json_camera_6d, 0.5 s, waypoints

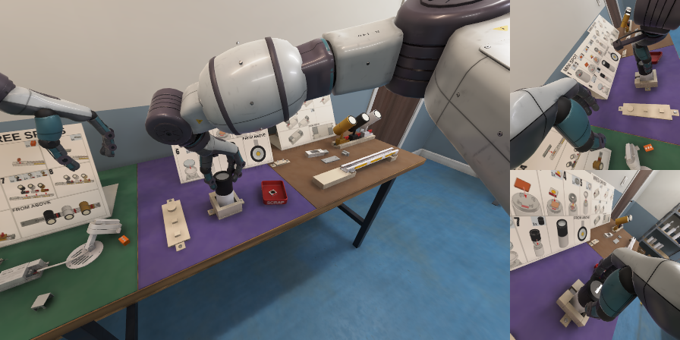R -98 28 567, -1 83 55, 72 -38 58, 47, tips 21 23 153, 34 92 155, 8 91 154. L -409 -35 458, 0 83 55, -43 50 -75, 55, tips 22 -20 153, 33 -95 155, 9 -95 155. Base. Camera 1260, 0 -83 -56
{"right": {"position": [-0.098, 0.028, 0.567], "rotation": [-0.698, -0.402, 0.593, 0.717, -0.381, 0.584], "gripper": 0.047, "thumb": [0.021, 0.023, 0.153], "index": [0.034, 0.092, 0.155], "middle": [0.008, 0.091, 0.154]}, "left": {"position": [-0.409, -0.035, 0.458], "rotation": [0.905, 0.232, -0.358, -0.426, 0.499, -0.754], "gripper": 0.055, "thumb": [0.022, -0.020, 0.153], "index": [0.033, -0.095, 0.155], "middle": [0.009, -0.095, 0.155]}, "base": [0.000, 0.000, 0.000]}

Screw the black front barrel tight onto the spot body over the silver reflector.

{"right": {"position": [-0.100, 0.027, 0.566], "rotation": [0.285, -0.529, 0.800, 0.959, 0.150, -0.242], "gripper": 0.033, "thumb": [0.024, 0.052, 0.146], "index": [0.033, 0.078, 0.152], "middle": [0.008, 0.078, 0.150]}, "left": {"position": [-0.409, -0.035, 0.458], "rotation": [0.904, 0.232, -0.358, -0.427, 0.500, -0.753], "gripper": 0.055, "thumb": [0.022, -0.020, 0.153], "index": [0.034, -0.096, 0.154], "middle": [0.009, -0.096, 0.154]}, "base": [0.000, 0.000, 0.000]}
